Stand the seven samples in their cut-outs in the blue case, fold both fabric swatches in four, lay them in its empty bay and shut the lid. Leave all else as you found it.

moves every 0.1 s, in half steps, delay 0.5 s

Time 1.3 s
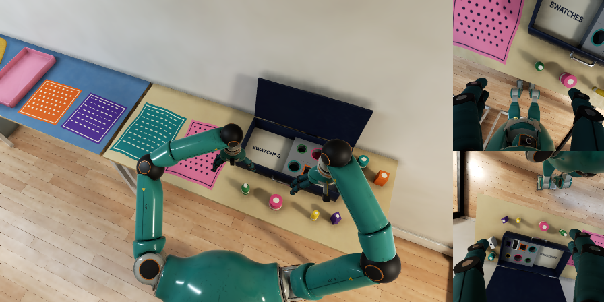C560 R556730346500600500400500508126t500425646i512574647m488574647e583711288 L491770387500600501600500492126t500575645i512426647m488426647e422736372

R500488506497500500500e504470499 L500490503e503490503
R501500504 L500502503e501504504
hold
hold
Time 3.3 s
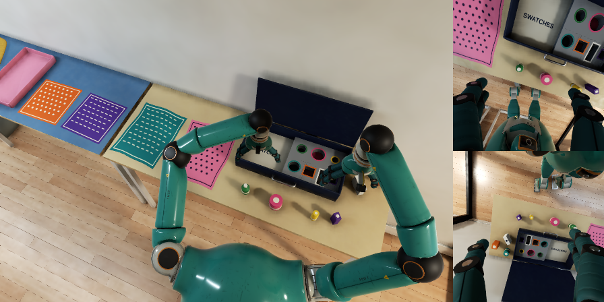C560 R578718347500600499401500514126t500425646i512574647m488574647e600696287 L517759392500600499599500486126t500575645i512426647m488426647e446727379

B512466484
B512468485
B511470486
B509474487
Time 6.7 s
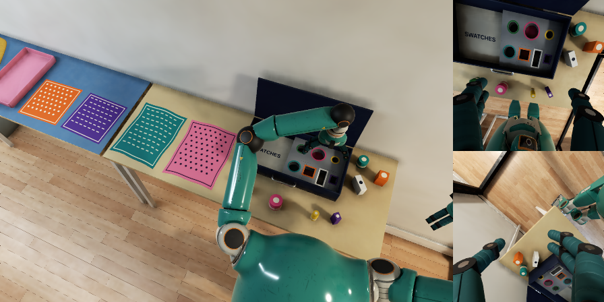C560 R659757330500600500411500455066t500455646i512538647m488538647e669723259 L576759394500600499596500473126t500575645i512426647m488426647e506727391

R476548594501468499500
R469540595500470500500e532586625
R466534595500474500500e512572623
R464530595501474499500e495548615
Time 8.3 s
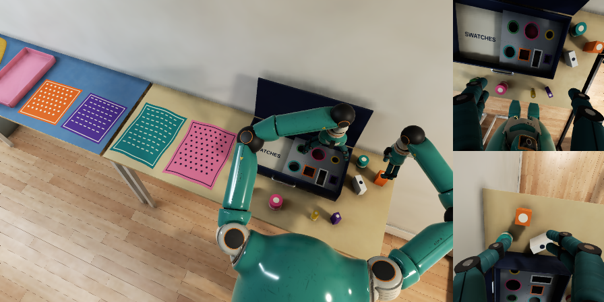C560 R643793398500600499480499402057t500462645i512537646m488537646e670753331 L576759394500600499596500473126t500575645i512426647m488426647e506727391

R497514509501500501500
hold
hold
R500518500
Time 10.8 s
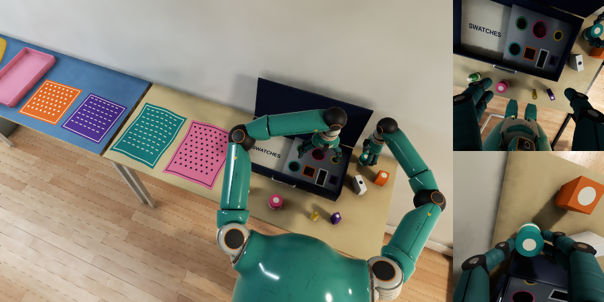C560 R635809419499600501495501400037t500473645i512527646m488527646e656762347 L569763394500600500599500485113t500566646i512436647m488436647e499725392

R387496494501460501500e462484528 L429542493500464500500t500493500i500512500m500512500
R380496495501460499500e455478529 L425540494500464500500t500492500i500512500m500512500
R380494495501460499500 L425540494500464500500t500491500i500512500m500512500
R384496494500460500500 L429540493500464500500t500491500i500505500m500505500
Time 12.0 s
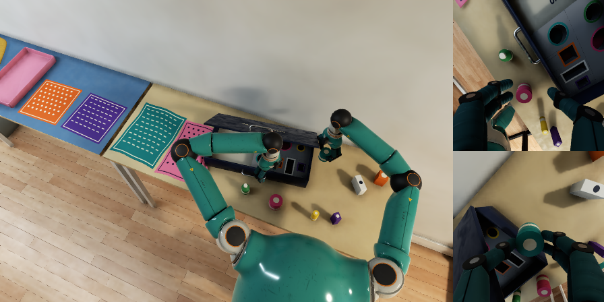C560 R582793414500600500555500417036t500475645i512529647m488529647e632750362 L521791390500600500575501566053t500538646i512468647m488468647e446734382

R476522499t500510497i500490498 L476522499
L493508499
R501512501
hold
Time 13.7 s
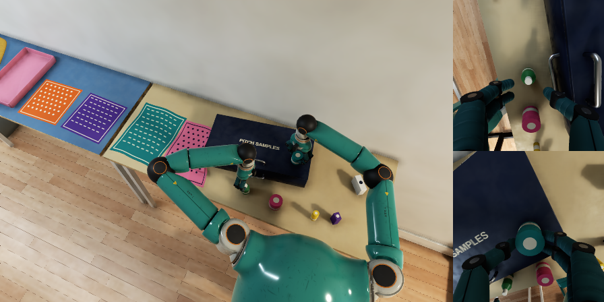C560 R558796413500600500573500432036t500474645i512529646m488527647e614751366 L503803388500600500555500583047t500533646i512469647m488469647e431738370

R497500439500534500500e535482489 L441490576497490494500t500518500i500482500m500482500
R497508434499536501500 L444502582497488494500i500488499m500488499
R495506434499538501500 L448504583498490493500t500505500
R496508432499538501500 L448506583498490493500t500503500
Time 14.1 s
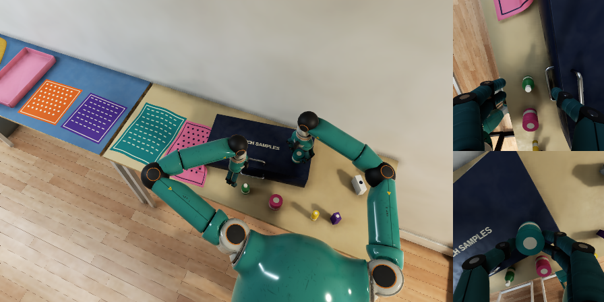C560 R558789410500600500569500428037t500474645i512529647m488527647e615747366 L494795394501600499555500584082t500550646i512451647m488451647e426737364

R496508432500538500500 L448506583498488493500t500502500
R496508432499538501500 L448508583497488494500
R496508432497538500500 L446508584497490494500t500499500e523504534
R496508432497538500500 L446508584498490493500
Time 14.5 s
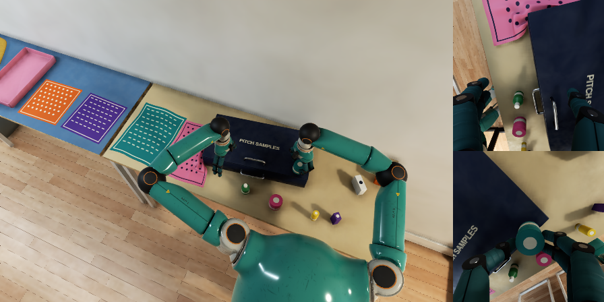C560 R557788396500600501548501412037t500474645i512529647m488527647e622743364 L482793411505600497549500587126t500573646i512427647m488427647e424738361

R495510434499538501500 L448508583500490494500
R496516441499538501500 L448518580500492497500
R498524451499538499500 L448522577501494499500
R496544463500532500500 L454524562
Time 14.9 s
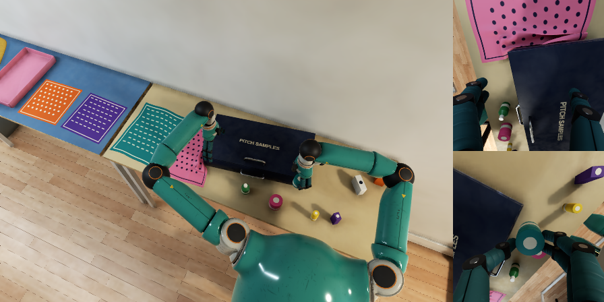C560 R556790382499600501521501402037t500474645i512529647m488527647e627743362 L470795429511599494541500591126t500576646i512426646m488426646e427740365

R497564475499528501500 L464522546
R500574486497524500500 L482514524501500501500
R501574496499520501500 L496504507
R499560499500512500500
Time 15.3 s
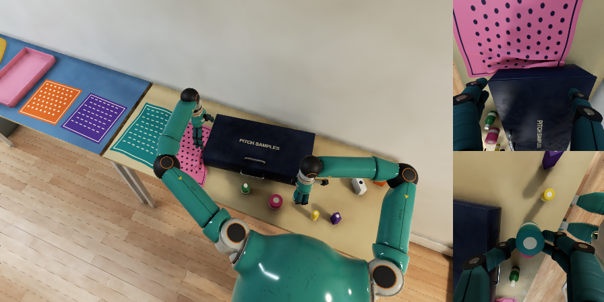C560 R555793368500600501493501400037t500474645i512529647m488527647e629742361 L459797447516599494535500594126t500575646i512426646m488426646e434742375

R500544500
R500536500
R500532500
R499518501
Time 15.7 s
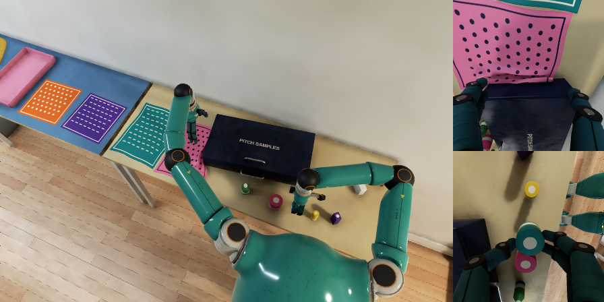C560 R555807363500600500473500404037t500474645i512529647m488527647e629747362 L452801455516599494535500594126t500575646i512426646m488426646e442747383

R500506500
hold
hold
hold
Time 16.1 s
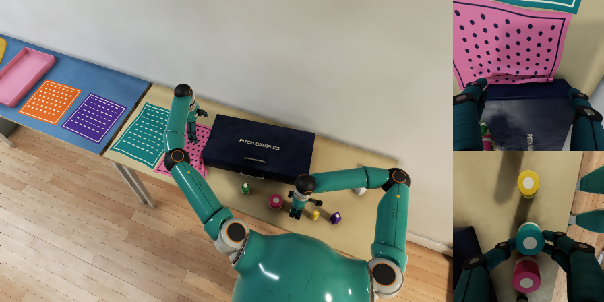C560 R554817363500600500469500405037t500474645i512529647m488527647e629754363 L452801455516599495535499594126t500575646i512426646m488426646e442746383

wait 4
Rt500505499i500495499m500497499 L506528497
Rt500499500i500499500m500499500 L511554497
Rt500498500i500502500m500502500 L514566497
Rt500498500i500503500m500503500 L515564495
Rt500497500i500504500m500505500 L524546492
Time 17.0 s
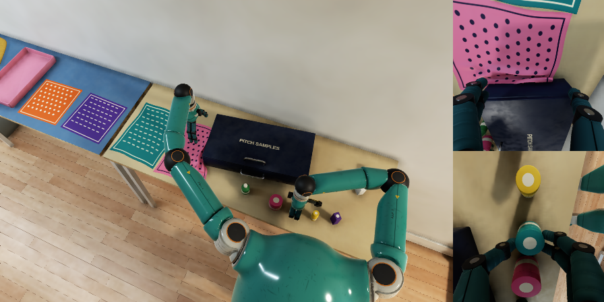C560 R554818363500600500469500405036t500474645i512529647m488526647e629755363 L452801455516599495535499594126t500575646i512426646m488426646e442746383

R501496501t500492500i500508500m500509500 L532522492
R500470500i500505500m500507500 L538506492500502500500
R500442500i500503500 L539502494500504500500
R504420501 L548500493500506497500
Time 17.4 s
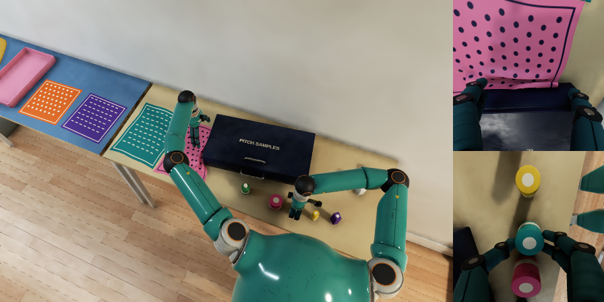C560 R554819363500600500469500405040t500472645i512530647m488527647e629755363 L455812454516599495535500594126t500575646i512426646m488426646e440750382

R513408504501502501500t500504501i500496500m500495500e510440487 L561498492499510496500
R523418505508502497500i500490500 L568498490e513492512
R530434507517502494500i500495500 L558498492499510499500
R534446511525504491500t500505500i500494500m500495500 L555500492500510497500
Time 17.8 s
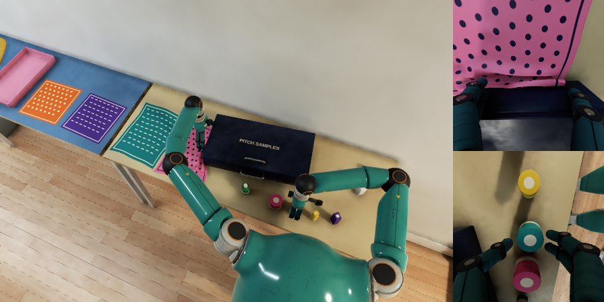C560 R554812363500600500469500405054t500464645i512536647m488535647e629752363 L460817452515599495533500594126t500575646i512426646m488426646e439751381

R541452515531504488500t500502500i500499500m500499500 L554500493500510497500
R547456515532504487500t500505499i500495499m500496499 L558498492499510499500
R551458516532504487500t500503500i500497500m500497500 L558498492499512499500
R553458517532504487500t500504499i500497499m500497499 L556498490
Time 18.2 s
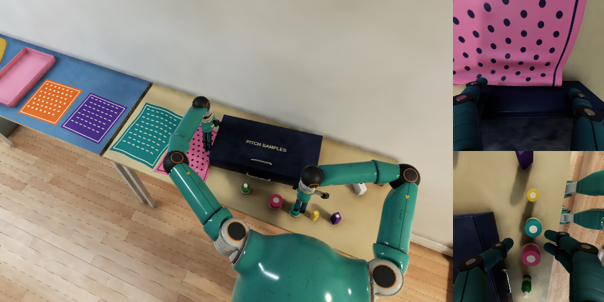C560 R558797364502600505468505405047t500467646i512532647m488532647e631742361 L469817451515599494536500593126t500575646i512426646m488426646e440750382

R551460516534504488500t500501500i500499500m500498500 L556500490500510497500t500499500
R551460516534504488500e523460467 L556498490500512497500m500500501
R553460517532504487500e522446457 L556498490499512499500
R548462516531504488500e519454460 L556498490
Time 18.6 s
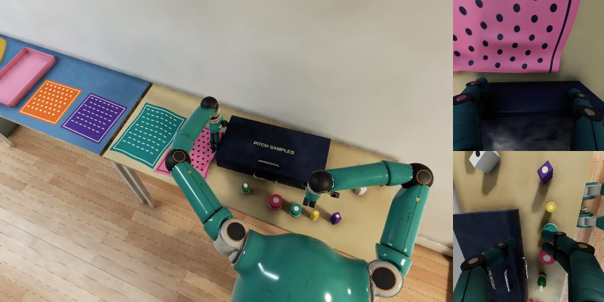C560 R568785369512595530467532411038t500472645i512527647m488528646e636730354 L479817450515599494539500592126t500575646i512426646m488426646e443750384

R541468512527504490500 L556500490499510499500
R526482508517502494500 L555500492500512497500m500501500
R511494503 L552494492t500495500i500505500m500505500
L532468495499510499500t500487500i500512500m500513499
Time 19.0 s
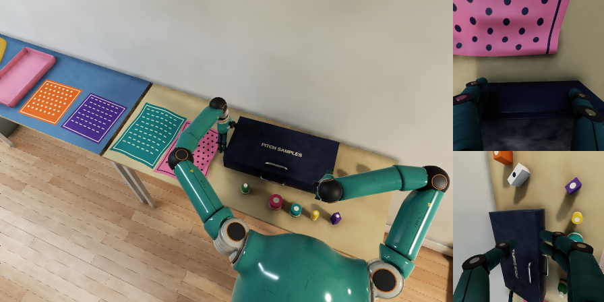C560 R578777372521584550469554422036t500473645i512526646m488526646e640724349 L487817449515599494541499591126t500575645i512426646m488425647e445750385

L513436498i500512500m500512500
L501410499t500489500i500511500m500510499
L501400493501504499500t500493500i500511500m500511500
R500500500 L524412473503502503500t500495500i500512500m500511500
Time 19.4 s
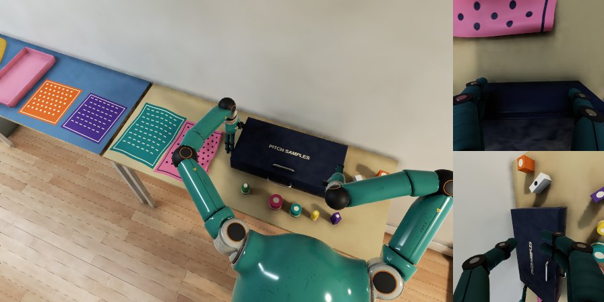C560 R585771375526574562471567432036t500473645i512526646m488526646e644718343 L495817448515599493544499590126t500575645i512426646m488426647e448750388

L547436451502498507500t500495500i500511500m500512500
L567462437502498507500t500494500i500511500m500511500e504468493
L574482429502496507500t500493500i500512500m500511500
L576492426502496507500t500492500i500512500m500512500
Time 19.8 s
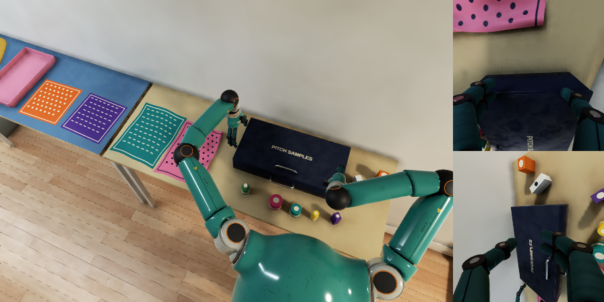C560 R586771375527574562471567432036t500473645i512526646m488526646e644718343 L498800447515599493547499588102t500560646i512442647m488441647e450744387

L578492428502496507500t500491500i500512500m500512500
L578492428502496507500t500491500i500512500m500512500
L578490428502498507500t500491500i500506500m500511500
L578490428502498507500t500492500i500505500m500505500
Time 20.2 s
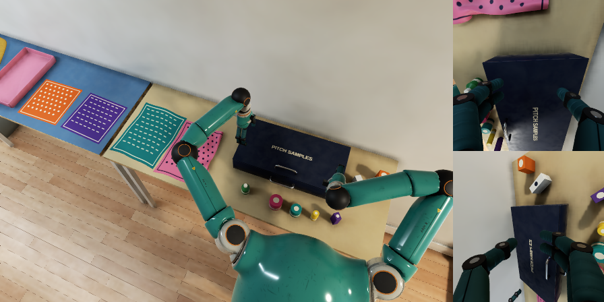C560 R586771375526574562471567432036t500473645i512526646m488526646e644718343 L511791434510599495545500589082t500554646i512455647m488454647e450738386

L576492429502496507500t500489500i500504500m500504500
L568494438503496506500t500488500e554478513
L556494448501498504500t500490498i500509498m500510498
L532496470t500498500i500501500m500501500
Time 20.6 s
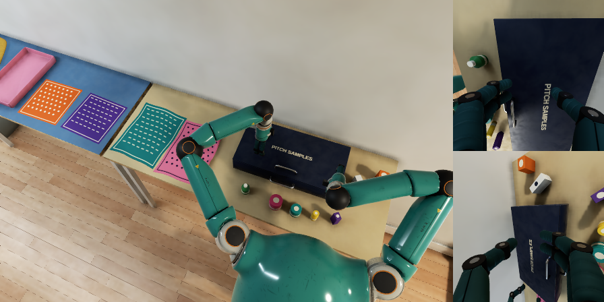C560 R586771375526574562471567432036t500473645i512526646m488526646e644718343 L525789420505600497542500591061t500545646i512467647m488466647e454736388

Lt500495499i500503499m500503499
Lt500499501i500497501m500496501
Lt500499500
L501504499501500499500t500497500i500503500m500503500
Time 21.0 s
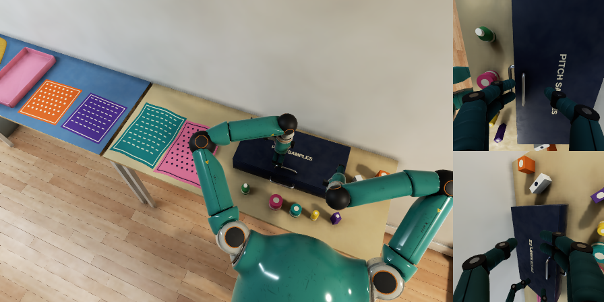C560 R586771375527574562471567432036t500473645i512526646m488526646e644718343 L541787406500600500540500592044t500532646i512471647m488471647e466732391

L507524490511498494500t500495500i500505500m500505500
L511546483521496493500
L510552484522496491500t500498500i500502500m500502500
L510548490517498491500t500493498i500506499m500506499
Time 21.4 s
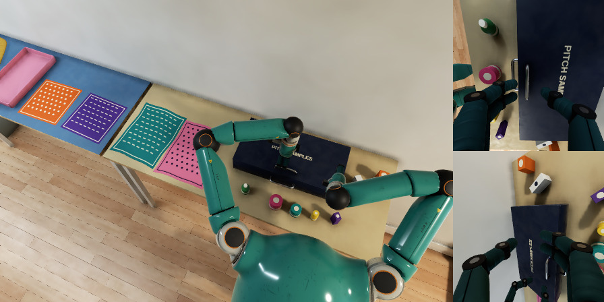C560 R585771375526574562471567432036t500473645i512526646m488526646e644718343 L543787403499600499540501592037t500528645i512474646m488474646e469731392

L506544497t500495500i500505500m500505500
L504538501
L503522503t500498501i500504500m500504500
Lt500496500i500504500m500504500
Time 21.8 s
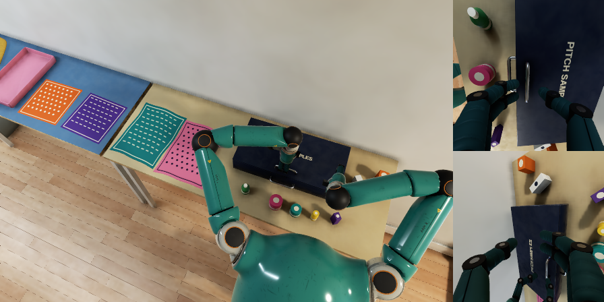C560 R586771375526574562471567432036t500473645i512526646m488526646e644718343 L545794401503599510538490592030t500524645i512477647m488477647e468732392

Lt500496500i500505500m500505500
Lt500496500m500504500
L500500500501500501500t500496500i500504500m500504500
L499496501t500496500i500505500m500505500
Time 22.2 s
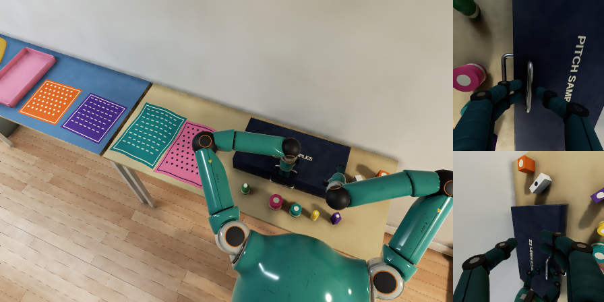C560 R586771375526574562471567432036t500473645i512526646m488526646e644718343 L546802401506599515537484591020t500519645i512482646m488482646e468736393

L501482504494500503500t500496500
L504466510487500504500t500496500i500505500m500505500e510484498
L506456514486500506500t500496501i500501500m500501500e516480498
L506452517483500506500t500496501e523482500
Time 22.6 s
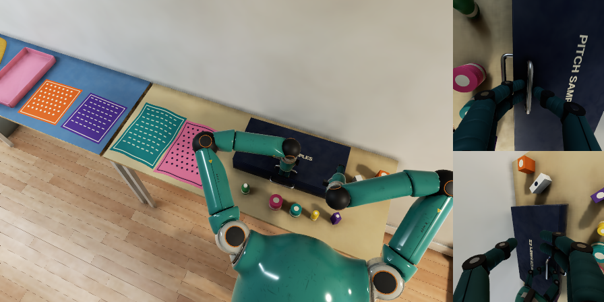C560 R586771375526574562471567432036t500473645i512526646m488526646e644718343 L546803401506599515537484591011t500515645i512487646m488487646e468736393

L507448518479500507500t500495500i500498500m500498500
L510442524479500507500t500494497i500506498m500506498
L512440528479500510500t500488493i500513495m500513495
L513444532479500510500t500482489i500518492m500518492
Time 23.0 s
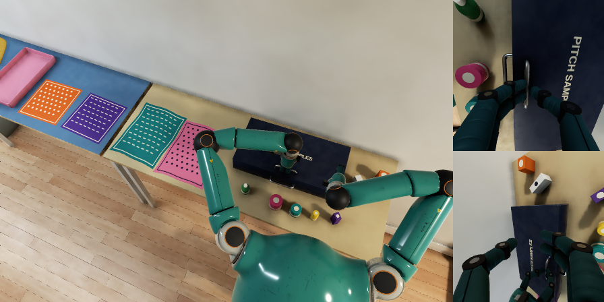C560 R585771375527574562471567432036t500473645i512526646m488526646e644718343 L546798402504599510538490592003t500511645i512491647m488491647e469734393

L513450532480500509500i500515493m500515493
L510458530482500507500t500491495i500509496m500509496
L507476518t500497499i500503499m500503499
Lt500504501i500498501m500498501
